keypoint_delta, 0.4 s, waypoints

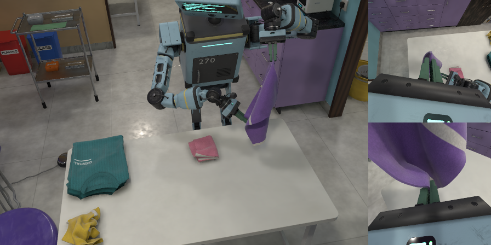R 260 1179 1371, 76 51 -40, -41 -10 -91, 4. L 354 829 1373, -1 72 -70, -98 12 14, 5. Base. Camera 2172, -3 65 76, 100 5 0

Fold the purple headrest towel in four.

R476435498472535505479532512 L551498523490518523495510509
